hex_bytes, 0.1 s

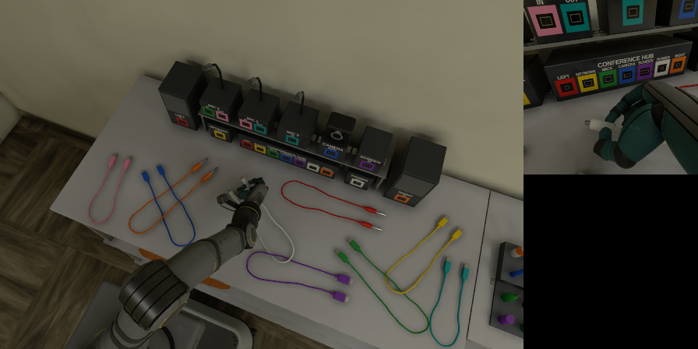R -52 969 425, -40 65 64, 85 0 53, 3, tips 14 26 90, 16 45 93, 6 38 53. Base. Camera 1000, -1 91 42, 100 1 0

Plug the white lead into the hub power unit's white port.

89184771E7A57EB857FFF800800800800800800800800800800800800
